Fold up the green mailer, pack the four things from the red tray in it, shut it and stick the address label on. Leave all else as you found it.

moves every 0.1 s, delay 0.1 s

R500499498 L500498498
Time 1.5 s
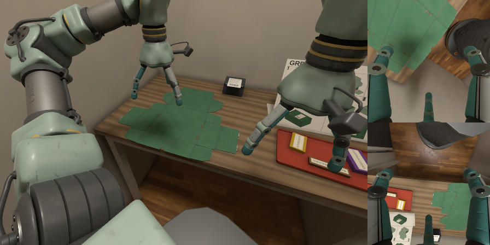C540 R551559307500600500428500570142t500418647i571541647m429541647e598518258 L483564364500600500572500430142t500582647i571459647m429459647e420529346 E544540

hold
hold
hold
hold
L500499499
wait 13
B502499504
B505498514
B511496529
B517494543
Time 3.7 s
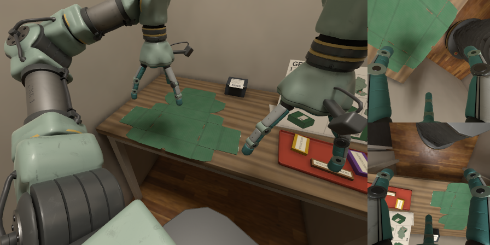C540 R551559307500600500428500570142t500418647i571541647m429541647e599518258 L483563364500600500572500430142t500582647i571459647m429459647e421529347 E544540

B522492555
B526491564
B529490572
B531490577
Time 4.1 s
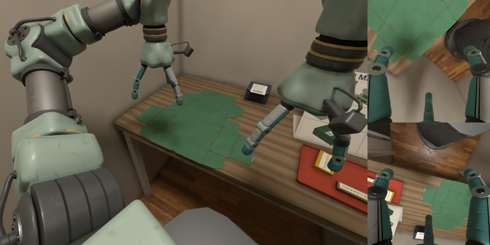C540 R551559307500600500428500570142t500418647i571541647m429541647e598518255 L484564365500600500572500430142t500582647i571459647m429459647e422529348 E544540

B531490578
B530490576
B528491571
B525492564
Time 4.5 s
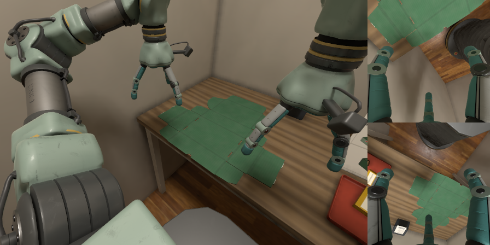C541 R551559307500600499428500570142t500418647i571541647m429541647e597518255 L483564364500600500572500430142t500582647i571459647m429459647e421529348 E544540

B521493554
L499498498 B517494542
B511495528
B505498514
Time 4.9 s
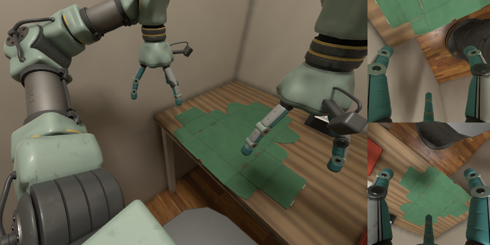C541 R551559307500600499428500570142t500418647i571541647m429541647e598518257 L483564364500600500572500430142t500582647i571459647m429459647e420529346 E544540

hold
hold
hold
hold
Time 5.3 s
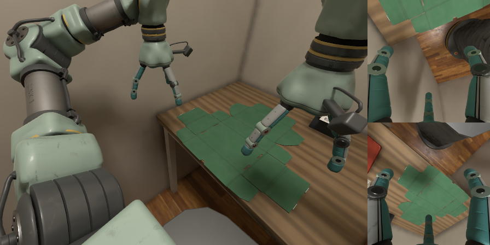C540 R551559307500600500428500570142t500418647i571541647m429541647e599518259 L483563364500600500572500430142t500582647i571459647m429459647e420529346 E544540

hold
R501499499
hold
hold
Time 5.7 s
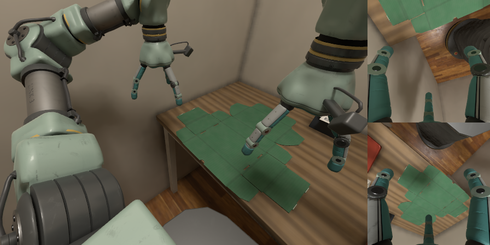C541 R551559307500600500428500570142t500418647i571541647m429541647e598518258 L483564364500600500572500430142t500582647i571459647m429459647e420529346 E544540

R500500498 L500500498
R500506498e499508501 L500506499e502507501
R501515498e499517501 L500515499e502516501
R500524498e499526501 L500523499e501525501
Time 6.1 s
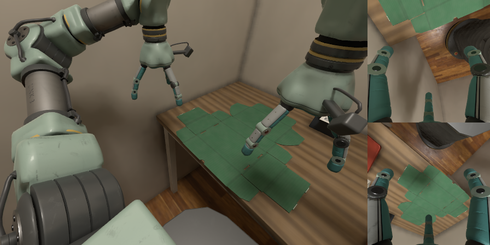C540 R551559307500600500428500570142t500418647i571541647m429541647e599518259 L483564364500600500572500430142t500582647i571459647m429459647e420528346 E544540

R500527499e499528501 L500526499e501528501
R500525499e499526501 L500524498e502526501
R500517498e499519501 L500517498e501519500
hold
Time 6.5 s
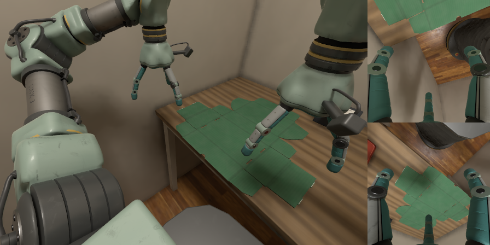C541 R551560307500600500428500570142t500418647i571541647m429541647e599518258 L483564364500600500572500430142t500582647i571459647m429459647e420528346 E544540

hold
hold
hold
R500500499
hold
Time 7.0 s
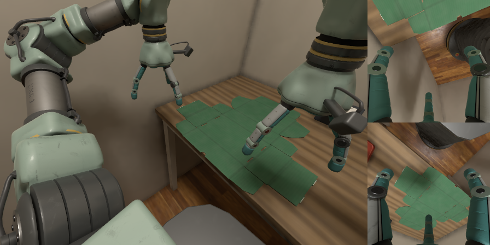C540 R551559307500600500428500570142t500418647i571541647m429541647e598518258 L483564364500600500572500430142t500582647i571459647m429459647e420529346 E544540

E499500
E484499
E455498
E421497
E396496
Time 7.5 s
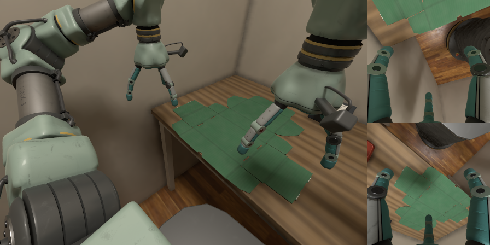C540 R547559310500600500425500566142t500418647i571541647m429541647e597519264 L476564363500600500575500434142t500582647i571459647m429459647e414529342 E541540

E387496
E399496
E429498
hold
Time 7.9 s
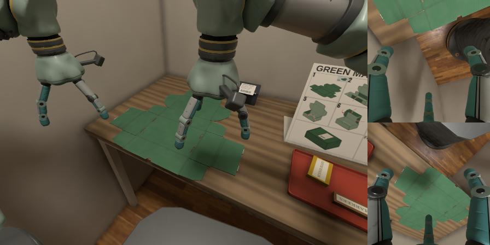C539 R510560321500600500404500528142t500418647i571541647m429541647e575519301 L423564340500600500596500472142t500582647i571459647m429459647e376529295 E516539

hold
hold
hold
hold
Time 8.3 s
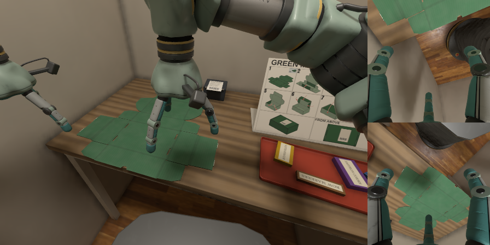C539 R498560322500600500401500515142t500418647i571541647m429541647e565519310 L410564329500600500599500485142t500582647i571459647m429459647e369529277 E508538

hold
R503503504500497500500t500502500i499499500m501499500 L501502507501494501500t500498500i498501500m502501500
R504507509499494501500t500505500i496498500m504498500 L501505516501488503500t500495500i496503500m504503500
R506510513499491501500i496498500m504498500 L502508523501484504500t500495500i496503500m504502500
R507511515499490502500t500508500i493496500m507496500 L502509526502483504500t500492500i493504500m507504500
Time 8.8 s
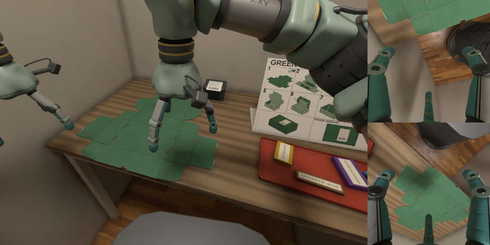C539 R499561324500600499401500511141t500422647i568539647m432539647e565520311 L410565332499600500600501493141t500578647i568461647m432461647e369529279 E508538

R507511515499490501500t500504501i496498501m504498501 L502510526502483504500t500496500i496502500m504502500
R506512514499490501500t500511502i485491503m515491503 L502510525503482504500t500494500i496502500m504502500
R505511514499490501500t500503499i497498499m503498499 L502509524503482504500t500493500i496502500m504502500
R506511514499490502500t500507499i496498499m504498499 L502509525503482504500t500495500
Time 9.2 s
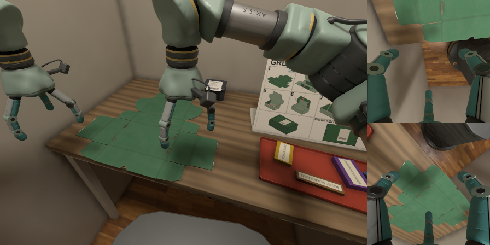C539 R500565329499600497400499499119t500431648i558533649m442533649e567522311 L410569341494600501599506514127t500571647i562464647m438464647e373528284 E508538

R507511514499490502500t500500499i501501499m499501499 L502509525503482503500t500494500i496502500m503502500
R507511514499490501500t500509501i486492501m514492501 L502510525503483503500i497502500m503502500
R506511515500490501500t500501499i498499499m502499499 L502509525504483503500t500495500i496502500m503502500
R506511514500490501500t500503500i499499499m501499499 L501509525504483504500i496502500m507504500
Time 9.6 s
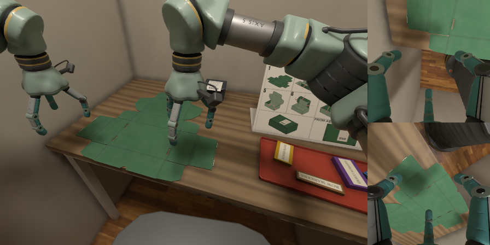C539 R502569334497600496401497487105t500437648i551530648m449530648e568525312 L410573350489599503594509534116t500564647i558467647m442467647e376527290 E508538

R506511514500490502500t500501499i500500498m500500498 L501509525504482504500t500499500i496502500m504502500
R507511514499490502500t500506500 L502510525504482504500t500496500i496502500m506504500
R507512515499490502500t500504500i496498500m504498500 L502510525505483503500t500494500i496502500m504502500
R506511514499490501500t500505500i495497500m505497500 L502509525505483503500i493504500m504502500
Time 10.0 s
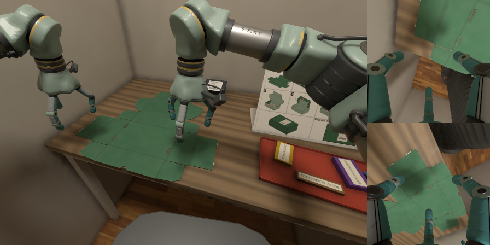C539 R504574339496600494403495476101t500441647i550529646m450529646e569527313 L410577359484599504584511553105t500560647i553469647m448470647e381528297 E508538

R506511514500490501500 L501509525505483503500t500494500i496502500m504502500
R505511513500490501500t500506500i496497500m504497500 L502509524505483503500i496502500m504502500
R506512514500490502500t500501500i496498500m504498500 L502510525505483503500t500494500i496503500m504502500
R506512514499490502500t500508500i487492499m513492499 L502510525506483503500t500497500m504502500
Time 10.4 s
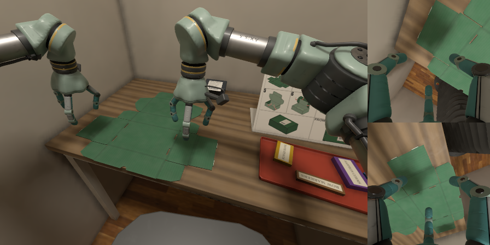C539 R506578344495600493407493464090t500446647i546526646m454526646e569530314 L410580368480598506571511569093t500553647i548472647m453472647e385529303 E508538

R506512514499490502500t500500499i497499500m503499500 L502510525506483503500t500495500i496503500m504503500
R506512514499490502500t500503500 L502510524506483503500i496502500m504503500
R506512513500491502500t500502500 L501510524506483503500t500496500i496502500m504503500
R506512514500491502500i502501500m498501500 L501510524506483503500t500495499i496502500m504502500
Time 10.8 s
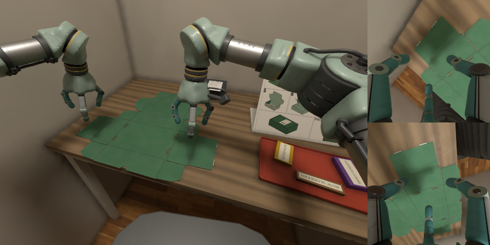C539 R507582349494599491412490454081t500449646i541524646m459524646e569532315 L410584376475597507555508583082t500548647i543475647m457475647e391531309 E508538

R506512514500490502500 L502510525507483503500t500495498i496502500m504502500
R506511514500490502500 L502510525507483503500t500495496i496503498m504502498
R506512513500490502500 L502511524507483502500t500495494i496503497m504502497
R506512512500490502500 L502511524507483502500t500495495i496502496m505503495
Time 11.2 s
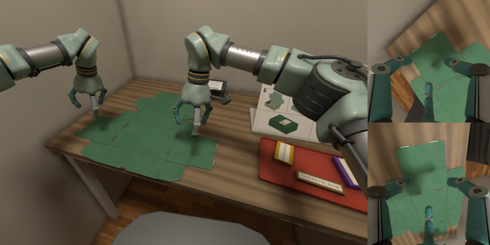C539 R509587355493599490418488444081t500451647i542524646m458524646e568535315 L411588385471595509537503593070t500541644i538478646m462478646e397534315 E508538

R506513512500490502500 L501511524507483502500t500495494i495502494m505503494
R506513512500490502500 L502512524507484503500t500496495i496502494m504502494
R506514512500490502500 L502512523508484503500i496502494m504502494
R505514512500490502500 L502512523508484503500i496502494m504502494
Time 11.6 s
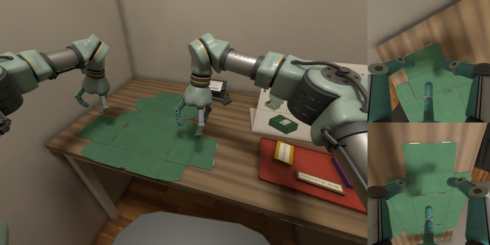C539 R511591359492599489425486435081t500451647i542524646m458524646e567538316 L411593394467594510518496598057t500535637i532481639m468482639e404537321 E508538

R505514511500491502500 L501513523508484502500i496502495m504502495
R505514511500491502500 L502514522508484502500t500499499i496503497m503502497
R505515510500491502500 L502515522509484502500t500498497i497502498
R504517509500490503500 L502516520509484502500t500497497
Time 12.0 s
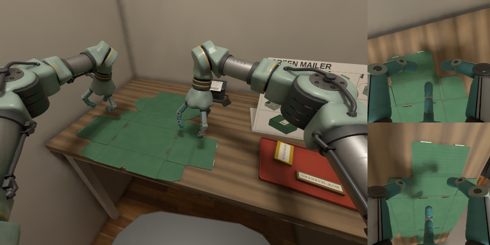C539 R512597363491599487433484427081t500451647i542524646m458524646e564541317 L411598402462592511500488599049t500534635i527484633m473484633e413542326 E508538

R504520507500492502500 L501521518508486502500t500498499i500500499m502501499
R504521505 L501525516506489502500t500497500i496502498m506503497
R503516502 L501520510504493501500t500498500i500500501m501500500
R501508501500499500500 Li496502499m503502499
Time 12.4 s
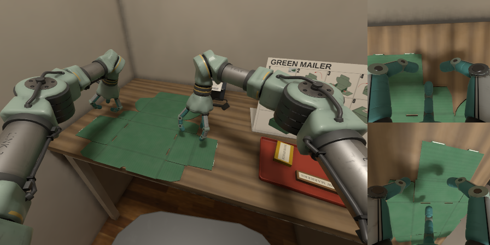C539 R513604366490598486440483422081t500451647i542524646m458524646e562545318 L411605409459590512484480597042t500531633i525486632m476486631e423549331 E508538

R501501499 Li502499500m497499501
Li502499500
Li502499501
hold
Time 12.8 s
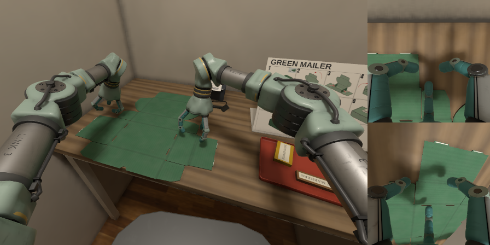C539 R513605367490598486441483421081t500451647i542524646m458524646e562547318 L411607410458590513483478596044t500530633i526485632m474485632e426551332 E508538

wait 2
R501498497 L502497495
L502496494
hold
R501498497
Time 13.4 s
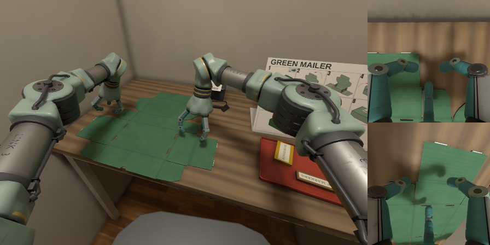C539 R513605366490598486441483422081t500451647i542524646m458524646e562547318 L411607409458590513483478596044t500530633i526485633m474485632e425551331 E508538

hold
hold
hold
R501508497 L501508498
R501517496 L501518498
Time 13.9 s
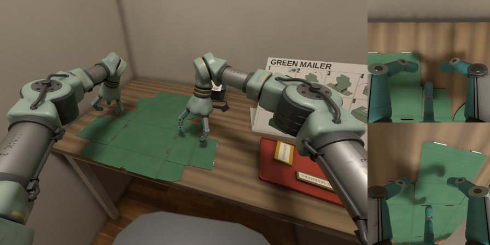C539 R513605366490598486441483422081t500451647i542524646m458524646e563547318 L411607409458590513483478596044t500530633i526485633m474485632e424551331 E508538

R501522496 L502522497
R499519496 L502518496
R495511494 L503512490
R491509490 L505511485500500501500
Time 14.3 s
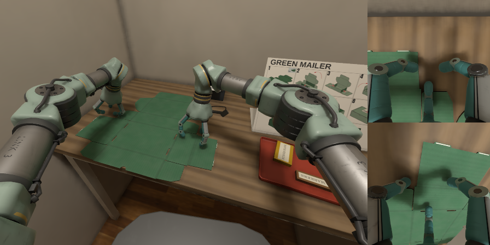C539 R513610366490599487440483421081t500452646i542524646m458524646e563550319 L412611410459590513483478596042t500530633i526485633m477486631e424554332 E508538

R499508487 L512510482m495495504
R510508484 L519509482m492492506
R521508482t500506501 L525508482m490490507
R527508481t500506501 L528507481m487487508
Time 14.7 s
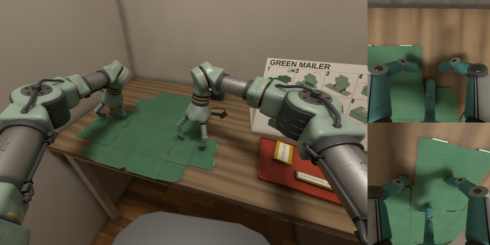C539 R513610364491599489441486421084t500447646i542524646m458524646e566550319 L415612406460590514482477596037t500530633i526485633m482494628e418553330 E508538

R530507482t500504501 L530507481m485485508
R530507482 L529507482m483484508
R530507483 L528508483m482484507
R529506484t500496502e530511492 L527508483m481485507
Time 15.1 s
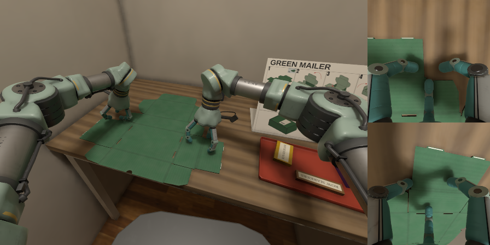C539 R521610359491599489441486420078t500457646i542524646m458524646e578550317 L424612401460591514482477596038t500530633i526485633m481489630e417551330 E508538

R524501490497501501500t500494502e521505494 L519503489m480486506
R516495494t500500499i496498500m504498500e512501496 L511497495t500503500i502499500m478486506
R502486492499504500500t500500498i496497500m504497500 L509489496498502501500t500506505i509495510m468481512
R487478486502507498500t500504495i496497499m504497499 L515482492497504500500t500505506i503498501m479489506
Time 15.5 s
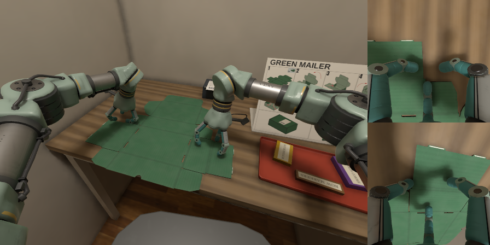C539 R529610356490599488441485421077t500457646i541524646m459524646e586550315 L430611397460591513482478596046t500530633i526485633m474481634e417549330 E508538

R474477477506511496500i496497497m504497497 L524481485495507497500t500506507i507496509m472485510
R467484472508514495500t500504495i495497494m505497494 L529485481494509495500t500505505i502499502m481492504
R465492470509515495500t500503495i496498494m504498494 L533489480493510493500t500508507i509495508m482492505
R465497471510516496500t500504495i496498494m504498494 L534493480493511492500t500505505i504498505m498501504
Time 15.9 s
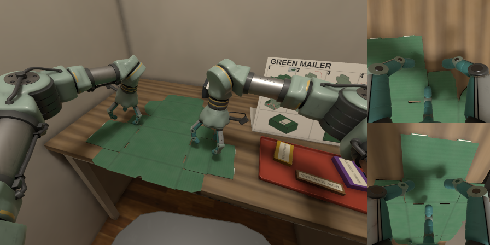C539 R523604349493600493432490427063t500462641i535520643m465520643e585546313 L436605393464593511488483598076t500538641i534480641m449469645e417544328 E508538

R465499471510516496500i496498494m504498494 L535495480494511491500t500508503i507496504m509506502
R465500471510516497500i496498494m504498494 L534496479494512491500t500505501m515509500
R464501470510516497500t500501499i496498495m504498495 L534497479494512491500t500504501m511507499
R464501471510516497500t500501498i496498497m504498497 L534498479494512491500m506504499
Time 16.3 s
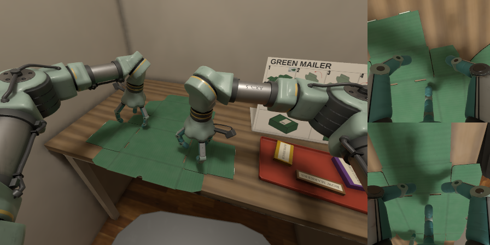C539 R511603340498600506420502440052t500466636i530517635m471517635e579546315 L448604387474596508500491600084t500547646i541476646m452472647e417543328 E508538

R465502471511516498500t500502497i497498499m503498499 L534499480495511491500t500501500
R465503471511516498500t500503498 L534500480495511491500
R465503471511516499500t500504499 L534500480495511491500
R465503471511515499500t500500501i499499500m501499500 L535500480496512490500
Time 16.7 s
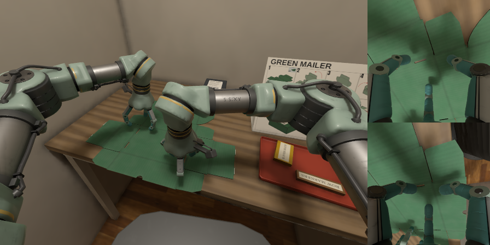C539 R499604331504598518410511457045t500468633i526515633m474515633e567545318 L460604380485599505512497599082t500549647i542476646m457475646e417544328 E508538

R465503471511515500500t500502499i494497497m506497497 L534499480496512490500e503514503
R467503472511514500500t500501499i499500500m501500500 L532499481497511491500e504512503
R477502480508510501500t500503498i496498498m504498498 L523499486497508494500e505511503
Rt500501500i503501501m497501501 L513499492e503505501
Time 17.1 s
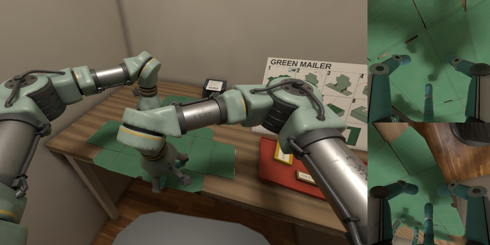C539 R487606322509595530405517475038t500470633i522513631m478513631e550544318 L471605374497600501526500597082t500549646i542476646m457476646e418547329 E508538

R498499496i502501501
R501499498500501500500 L502499498500500499500
Rm499501501
R500499499
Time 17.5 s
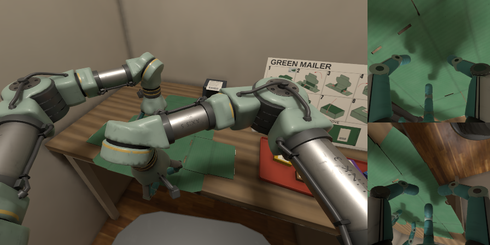C539 R484606320510594533403517480041t500471633i524514632m475514632e546544318 L475605372499600500530500595082t500549646i542476646m457476646e419548330 E508538

hold
hold
hold
R501498500 L501499501
hold
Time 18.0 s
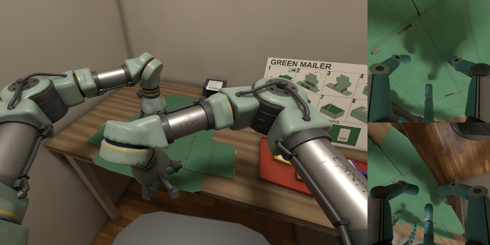C539 R484606320510594533403517481041t500471633i524514632m475514633e545544318 L474605372500600500529500596082t500549646i542476646m457476646e418549330 E508538

hold
L500499499
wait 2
B502501503
B506503509
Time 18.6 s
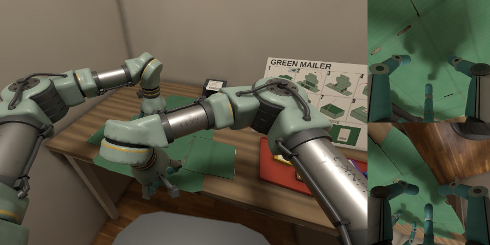C539 R484606320510594533403517481041t500471633i524514632m475514633e545544318 L474605373500600500529500596082t500549646i542476646m457476646e419549330 E508538

B509505514
B507504510
hold
hold
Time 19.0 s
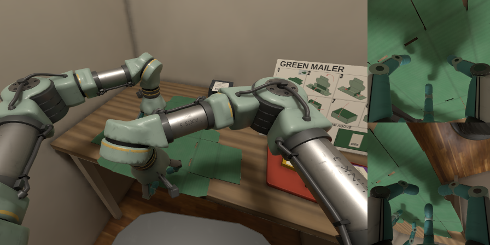C539 R484606320510594532403517481041t500471633i524514632m475514633e546544317 L474606372500600500529500596082t500549646i542476646m457476646e419549329 E508538

hold
hold
hold
hold
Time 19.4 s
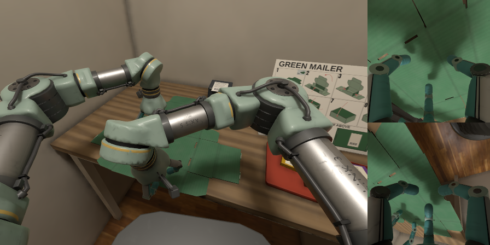C539 R484606320510594533403517481041t500471633i524514632m475514633e545544318 L474605373500600500529500596082t500549646i542476646m457476646e418549330 E508538

hold
hold
hold
R501506496500501500500 L504506495500502500500
